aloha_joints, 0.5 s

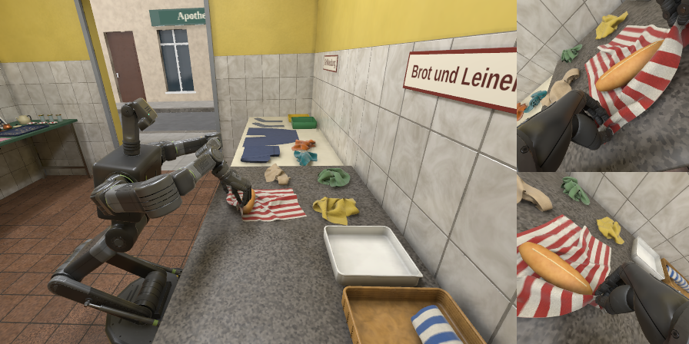R joints 124 39 -100 117 -108 79 -97, 509 -111 74, 0 1 -100, 100 -3 0, 0, tips 14 40 125, 21 50 125, 3 49 125, -13 47 122, -28 49 110. L joints 100 37 -82 130 57 -98 91, 446 95 15, 0 0 -100, -100 -5 0, 15, tips 15 -28 124, 21 -57 126, 4 -58 125, -13 -55 122, -28 -59 110. Torso joints 169. Base. Camera 564 -1005 604, 1 91 -41, 100 -3 -3
[1.743, 0.654, -1.434, 2.275, 0.992, -1.714, 1.594, 0.15, 0.015, -0.028, 0.124, 0.021, -0.057, 0.126, 0.004, -0.058, 0.125, -0.013, -0.055, 0.122, -0.028, -0.059, 0.110, 2.170, 0.676, -1.747, 2.040, -1.890, 1.385, -1.701, 0.00, 0.014, 0.040, 0.125, 0.021, 0.050, 0.125, 0.003, 0.049, 0.125, -0.013, 0.047, 0.122, -0.028, 0.049, 0.110, 0.169, 0.000, 0.000, 0.000]

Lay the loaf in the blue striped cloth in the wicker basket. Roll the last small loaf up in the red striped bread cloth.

[1.739, 0.655, -1.438, 2.279, 0.988, -1.715, 1.596, 0.00, 0.015, -0.039, 0.124, 0.022, -0.047, 0.125, 0.004, -0.049, 0.125, -0.013, -0.046, 0.122, -0.028, -0.049, 0.110, 2.170, 0.676, -1.746, 2.039, -1.890, 1.385, -1.701, 0.00, 0.020, 0.076, 0.105, 0.019, 0.029, 0.114, 0.005, 0.040, 0.120, -0.013, 0.047, 0.122, -0.028, 0.049, 0.110, 0.169, 0.000, 0.000, 0.000]
